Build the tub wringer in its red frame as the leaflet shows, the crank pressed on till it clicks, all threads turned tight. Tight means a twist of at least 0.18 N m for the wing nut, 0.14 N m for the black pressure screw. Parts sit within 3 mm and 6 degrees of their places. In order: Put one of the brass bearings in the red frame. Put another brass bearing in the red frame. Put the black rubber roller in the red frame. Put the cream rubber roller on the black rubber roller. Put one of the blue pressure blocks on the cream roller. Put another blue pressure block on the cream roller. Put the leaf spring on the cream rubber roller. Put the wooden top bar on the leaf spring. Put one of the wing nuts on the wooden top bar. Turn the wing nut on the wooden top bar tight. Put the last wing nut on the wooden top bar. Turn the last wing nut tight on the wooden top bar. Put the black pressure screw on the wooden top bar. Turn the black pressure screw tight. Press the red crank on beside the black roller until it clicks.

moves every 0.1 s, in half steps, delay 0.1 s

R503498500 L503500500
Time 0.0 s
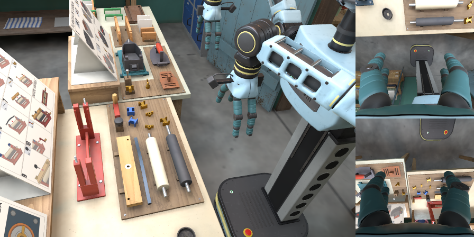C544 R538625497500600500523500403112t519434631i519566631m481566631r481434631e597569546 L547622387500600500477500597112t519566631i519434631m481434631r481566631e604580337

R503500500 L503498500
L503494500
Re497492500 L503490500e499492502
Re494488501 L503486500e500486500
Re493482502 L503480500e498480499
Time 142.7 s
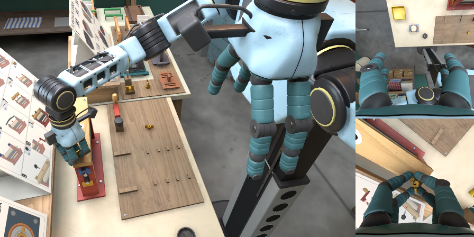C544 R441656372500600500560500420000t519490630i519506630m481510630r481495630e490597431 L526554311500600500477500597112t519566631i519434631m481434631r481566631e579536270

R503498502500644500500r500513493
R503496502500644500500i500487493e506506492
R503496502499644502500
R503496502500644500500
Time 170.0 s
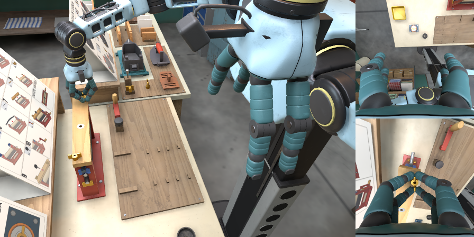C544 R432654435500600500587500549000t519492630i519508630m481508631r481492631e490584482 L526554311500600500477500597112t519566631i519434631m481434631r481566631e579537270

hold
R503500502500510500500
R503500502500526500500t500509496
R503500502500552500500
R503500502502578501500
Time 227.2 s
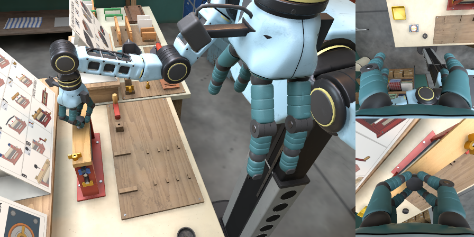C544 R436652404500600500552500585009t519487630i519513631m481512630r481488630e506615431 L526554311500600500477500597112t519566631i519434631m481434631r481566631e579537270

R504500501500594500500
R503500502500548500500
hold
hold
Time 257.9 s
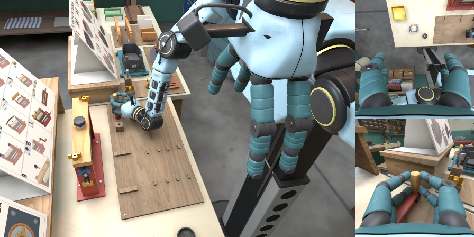C544 R449693478426511566567501575013t519487630i519516631m481516631r481487630e507617463 L526554311500600500477500597112t519566631i519434631m481434631r481566631e579536270

R500466500488500496500
R498466496473500493500
R495470494460500490500e469434572
R488476489449500488500
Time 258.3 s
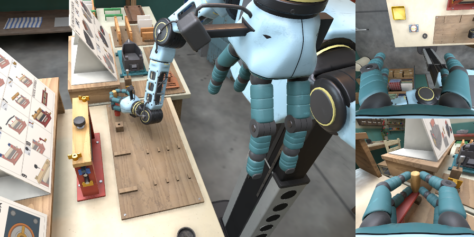C544 R448689477426520565567506574013t519487630i519516631m481516631r481487630e503611471 L526554311500600500477500597112t519566631i519434631m481434631r481566631e579536270

R483482485446500485500
R477492481445500484500
R473500480442500485500
R471508479442500485500
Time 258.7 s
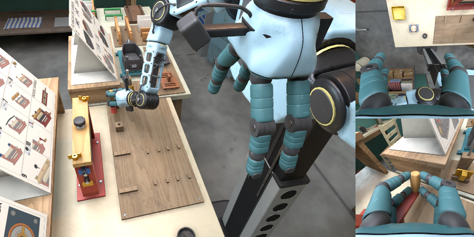C544 R444687474430549552569525568013t519487630i519516631m481516631r481487630e500597485 L526554311500600500477500597112t519566631i519434631m481434631r481566631e579537270

R469512477442500485500
R468516479442500485500
R468520479442498485500
R468522479442498485500
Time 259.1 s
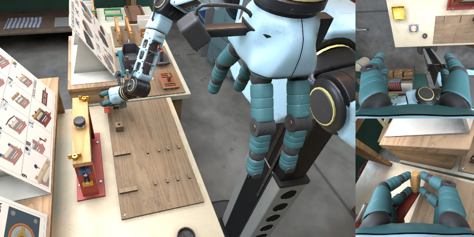C544 R439691470435569532572541557013t519487630i519516631m481516631r481487630e501592491 L526554311500600500477500597112t519566631i519434631m481434631r481566631e579537270

R468522479442498485500
R468520479442500485500
R471520479442500485500
R471520479442500485500
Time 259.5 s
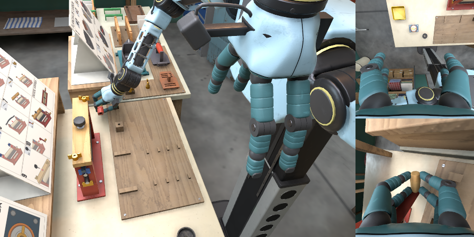C544 R434695466441581509575550543013t519487630i519516631m481516631r481487630e502591493 L526554312500600500477500597112t519566631i519434631m481434631r481566631e579537270

R469522477443498483500
R463520476451498486500
R455516477460500490500
R454510481476500495500
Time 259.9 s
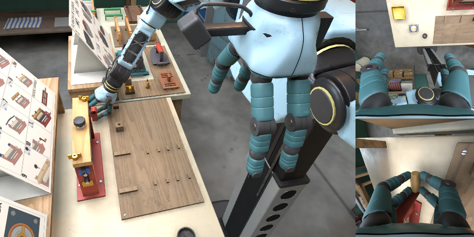C544 R428700462449584482580554527013t519487630i519516631m481516631r481487630e499591489 L526554312500600500477500597112t519566631i519434631m481434631r481566631e579537270

R461502486
R474498491497500500500
hold
hold
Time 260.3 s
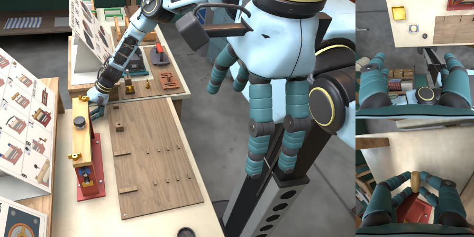C544 R422701459451583476581554523013t519487630i519516631m481516631r481487630e493592480 L526554311500600500477500597112t519566631i519434631m481434631r481566631e579536270

hold
hold
hold
hold
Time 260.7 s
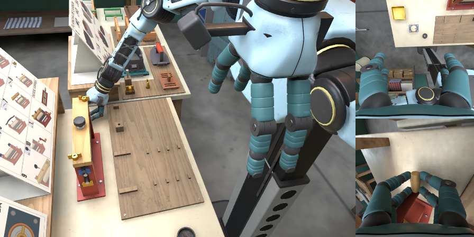C544 R422701459450583476581555522013t519487630i519516631m481516631r481487630e492592479 L526554312500600500477500597112t519566631i519434631m481434631r481566631e579537270

hold
hold
R504496501
hold
Rt500512495i500478489
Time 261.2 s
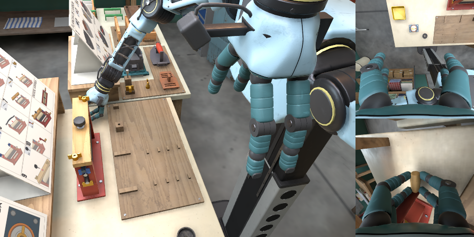C544 R422700459450583476581555522013t519487630i519516631m481516631r481487630e492592479 L526554312500600500477500597112t519566631i519434631m481434631r481566631e579537270

hold
hold
R505500494498500496500
R504498491498500493500
R502496487499498492500
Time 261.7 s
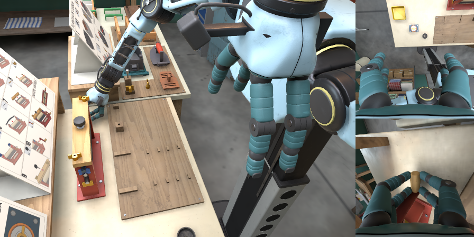C544 R422701459451584475581554522013t519487630i519516631m481516631r481487630e492592479 L526554312500600500477500597112t519566631i519434631m481434631r481566631e579537270

R503494485499498492500
R503496485
R505496486
hold
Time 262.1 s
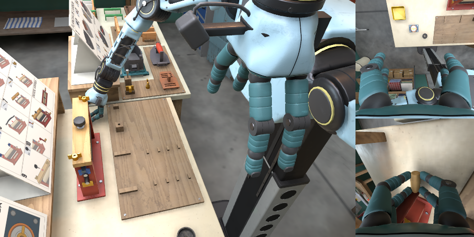C544 R422701457455586474583550522013t519487630i519516631m481516631r481487630e489590475 L526554312500600500477500597112t519566631i519434631m481434631r481566631e579537270

hold
hold
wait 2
R504494495
R501494498
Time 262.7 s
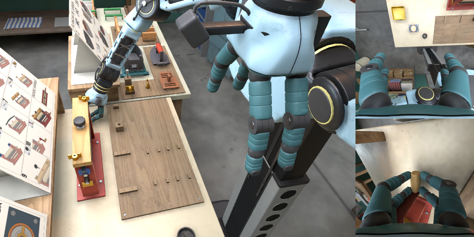C544 R422701457456586474584550522013t519487630i519517631m481516631r481487630e489589475 L526554312500600500477500597112t519566631i519434631m481434631r481566631e579537270

R499494504
R498496509
R499496512
R501498513
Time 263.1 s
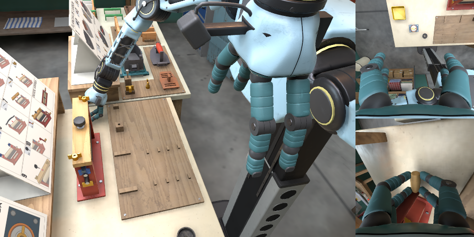C544 R422700458455586474583550523013t519487630i519516631m481516631r481487630e489590475 L526554311500600500477500597112t519566631i519434631m481434631r481566631e579537270

hold
R501500506t500511496i500477489m500478490e505506504
hold
hold
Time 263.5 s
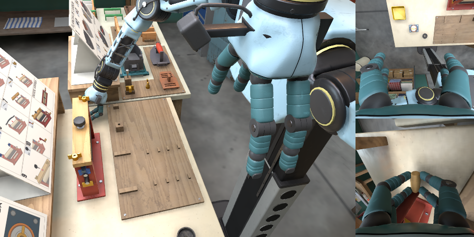C544 R421700459455586474583550523013t519487630i519516631m481516631r481487630e489590475 L526554311500600500477500597112t519566631i519434631m481434631r481566631e579537270

hold
hold
R504496498
R505496494
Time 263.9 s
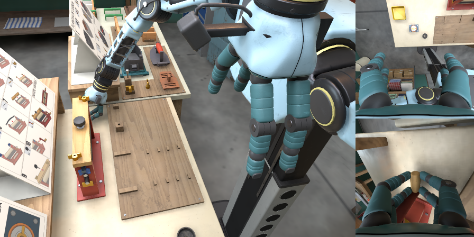C544 R421700459455586474583550523013t519487630i519516631m481516631r481487630e490590476 L526554311500600500477500597112t519566631i519434631m481434631r481566631e579537270

R507496488
R506496485
R506496485500498500500
R505498486
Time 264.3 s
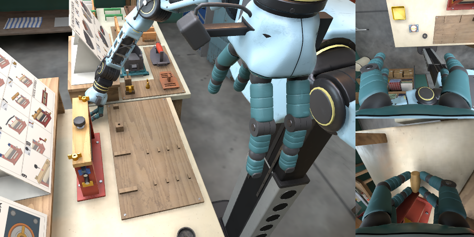C544 R422700457455586474583550523013t519487630i519516631m481516631r481487630e490589476 L526554312500600500477500597112t519566631i519434631m481434631r481566631e579537270

hold
hold
hold
hold
hold
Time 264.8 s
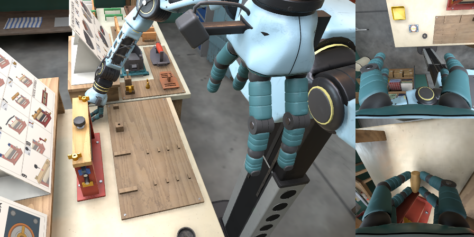C544 R422701457456586474583550523013t519487630i519516631m481515631r481487630e489590476 L526554312500600500477500597112t519566631i519434631m481434631r481566631e579537270

R502496497
R502494501
R500494507
R498496513
R499498514
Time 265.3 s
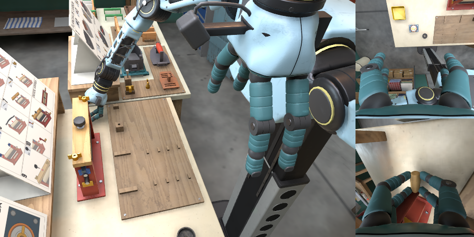C544 R422700457456586473583550523013t519487630i519516631m481516631r481487630e489590476 L526554312500600500477500597112t519566631i519434631m481434631r481566631e579537270

R499498514
R500498510
Re505506504
hold
